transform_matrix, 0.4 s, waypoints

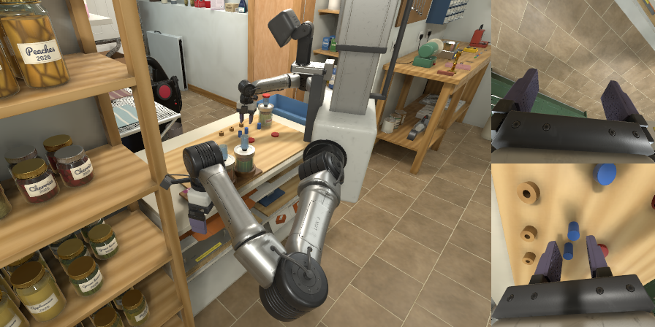R 480 -396 91, 0 0 -100, -100 -2 0, 38. L 299 449 223, 0 0 -100, 0 -100 0, 94. Base. Camera 27 944 756, 27 -79 -56, -95 -32 0
right matrix: 0.024 -1.000 0.003 0.480 -1.000 -0.024 0.004 -0.396 -0.004 -0.003 -1.000 0.091; gripper: 0.038
left matrix: 1.000 0.001 0.000 0.299 0.001 -1.000 0.000 0.449 0.000 0.000 -1.000 0.223; gripper: 0.094
base: 0.000 0.000 0.000

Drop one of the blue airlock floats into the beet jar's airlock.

right matrix: 0.025 -1.000 0.003 0.480 -1.000 -0.025 0.004 -0.395 -0.004 -0.003 -1.000 0.053; gripper: 0.032
